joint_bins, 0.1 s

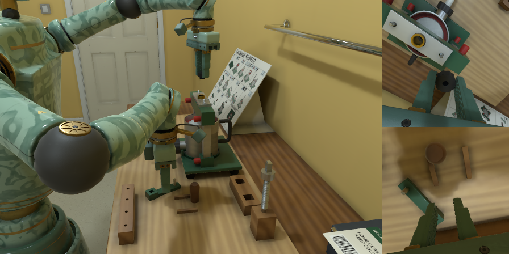R joints 87 49 -87 118 112 -106 -78, 442 -200 68, 0 0 -100, 0 -100 0, 25. L joints 126 9 -107 63 153 -110 107, 584 60 279, 0 1 -100, -36 93 1, 27. Torso joints 251. Base. Camera 412 -822 485, 14 91 -39, 99 -15 -1

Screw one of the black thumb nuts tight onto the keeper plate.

128 128 128 128 128 128 128 57 128 127 126 131 128 132 137 3 128 128 128 128
